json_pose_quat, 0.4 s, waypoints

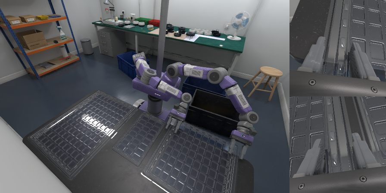R 444 347 24, 83 0 -56, -1 -100 0, 50. L 405 711 23, 83 0 -56, 0 -100 0, 45. Camera 985 479 742, -65 -40 -65, -54 84 1
{"right": {"position": [0.444, 0.347, 0.024], "rotation": [0.000, 0.884, -0.003, 0.468], "gripper": 0.050}, "left": {"position": [0.405, 0.711, 0.023], "rotation": [0.001, 0.884, 0.000, 0.468], "gripper": 0.045}}

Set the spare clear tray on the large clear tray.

{"right": {"position": [0.444, 0.347, 0.031], "rotation": [0.002, 0.884, -0.004, 0.468]}, "left": {"position": [0.405, 0.711, 0.030], "rotation": [0.002, 0.884, -0.001, 0.468], "gripper": 0.050}}
